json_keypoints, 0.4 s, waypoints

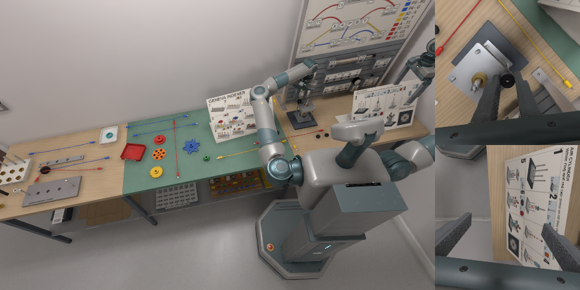R 484 -472 346, 0 0 -100, 100 0 0, 128. L 661 -25 156, 0 0 -100, 46 89 0, 26. Base. Camera -378 445 1192, 58 6 -82, -2 -100 -8
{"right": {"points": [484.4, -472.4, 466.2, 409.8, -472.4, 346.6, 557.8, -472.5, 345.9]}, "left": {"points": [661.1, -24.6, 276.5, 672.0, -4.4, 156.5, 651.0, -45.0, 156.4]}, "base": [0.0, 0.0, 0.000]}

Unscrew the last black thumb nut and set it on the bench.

{"left": {"points": [661.3, -25.2, 276.4, 660.4, -14.9, 156.5, 662.6, -34.9, 156.4]}}
